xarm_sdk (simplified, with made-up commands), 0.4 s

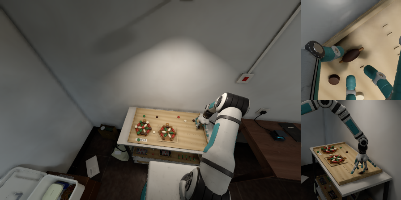R 601 -245 62, 0 1 -100, 1 100 1, 48, tips 0 -32 147, 113 -37 129, 19 26 147, -19 26 147, -112 -37 129. Base. Camera 24 194 954, 70 7 -71, 10 -99 0
arm.set_servo_cartesian([601.1, -245.3, 62.4, 179.7, -0.1, 179.4])
arm.set_gripper_position(257)
arm.move_thumb(0.0, -31.8, 146.8)
arm.move_index(113.5, -36.9, 128.6)
arm.move_middle(18.7, 25.7, 146.8)
arm.move_ring(-18.8, 25.9, 147.0)
arm.move_little(-112.3, -36.7, 129.2)
base.move(0.0, 0.0, 0.0)

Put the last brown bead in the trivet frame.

arm.set_servo_cartesian([600.7, -245.1, 34.1, 180.2, -0.1, 179.4])
arm.set_gripper_position(111)
arm.move_thumb(0.0, -17.3, 146.8)
arm.move_index(113.3, -36.7, 128.8)
arm.move_middle(10.1, 13.5, 147.0)
arm.move_ring(-9.7, 14.1, 147.1)
arm.move_little(-112.3, -36.6, 129.0)
